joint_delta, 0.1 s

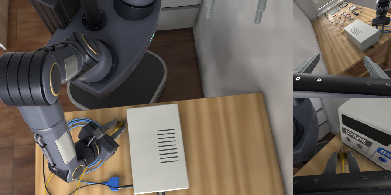R joints 27 17 -37 124 33 70 17, 247 -302 16, 17 75 -64, 97 -22 0, 25. L joints -24 -1 -9 108 39 50 73, 407 34 299, 29 -81 -51, -90 -6 -42, 110. Torso joints 448. Camera 412 -410 922, -14 25 -96, 88 48 0

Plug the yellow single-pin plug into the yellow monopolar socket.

R499500500500500500501475
